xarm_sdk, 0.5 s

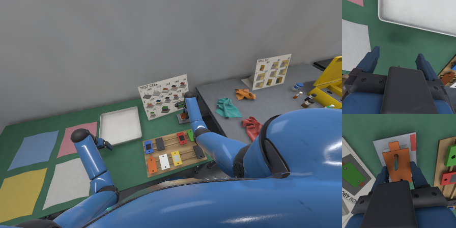R 596 -311 860, 0 0 -100, -100 7 0, 56. L 465 336 907, 0 0 -100, -1 -100 0, 94. Base. Head -17 54. Camera 100 -22 1657, 55 -17 -81, -30 -95 0
right.set_servo_cartesian([596.4, -310.8, 859.6, 179.7, 0.2, -94.0])
right.set_gripper_position(504)
left.set_servo_cartesian([464.7, 336.3, 907.2, -180.0, -0.1, -0.6])
left.set_gripper_position(850)
base.move(0.0, 0.0, 0.0)
head.move(-17.3, 54.5)

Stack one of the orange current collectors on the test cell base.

right.set_servo_cartesian([596.1, -310.6, 843.1, 179.9, 0.2, -94.0])
right.set_gripper_position(478)
left.set_servo_cartesian([464.4, 336.4, 907.3, -180.0, -0.1, -0.6])
base.move(0.0, 0.1, 0.0)
